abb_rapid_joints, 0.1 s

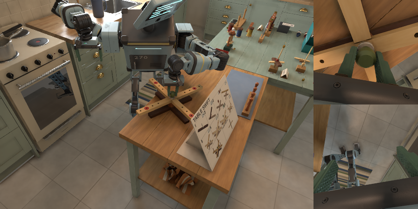R joints 26 127 31 116 132 -90 39, 385 -333 1066, 0 0 -100, 0 -100 0, 110. L joints 123 35 -79 108 -88 99 -107, 489 135 890, 1 0 -100, 0 -100 0, 33. Torso joints 309. Base. Camera 1442 -34 1661, -74 6 -67, 5 100 3
T_ROB_R: MoveAbsJ [26.3,127.3,30.9,115.8,132.2,-90.4,38.8], vmax, fine, tool0;
T_ROB_R: g_MoveTo 110.0;
T_ROB_L: MoveAbsJ [122.6,34.7,-79.4,107.7,-88.1,99.4,-106.7], vmax, fine, tool0;
T_ROB_L: g_MoveTo 33.1;
Set_torso [309.1];
Set_base [0.0,0.0,0.0];

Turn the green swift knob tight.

T_ROB_R: MoveAbsJ [26.2,127.4,31.0,115.7,132.2,-90.4,38.8], vmax, fine, tool0;
T_ROB_L: MoveAbsJ [122.0,34.7,-79.0,107.4,-88.2,99.9,-125.4], vmax, fine, tool0;
T_ROB_L: g_MoveTo 29.0;
Set_base [-0.1,0.1,0.0];
